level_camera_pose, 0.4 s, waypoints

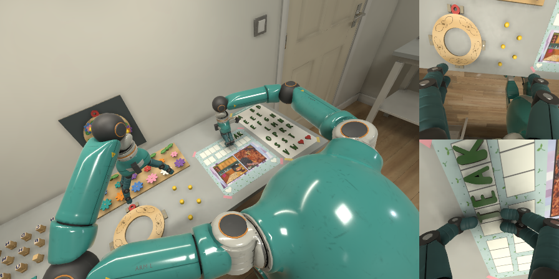R -32 714 708, 1 100 -1, 34 -1 -94, 32, tips 0 -26 130, 12 24 131, -12 24 131. L -274 482 332, 1 100 0, 83 -1 56, 126, tips 0 75 145, 12 -74 147, -12 -74 147. Base. Camera 717, -12 69 71, 99 17 0
R492679427501600499534499406032t500500500i500500500m500500500 L431620333501600500583499556126t500500500i500500500m500500500 B500500500

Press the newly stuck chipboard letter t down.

R494677424501600499534499406032t500499500m500501500
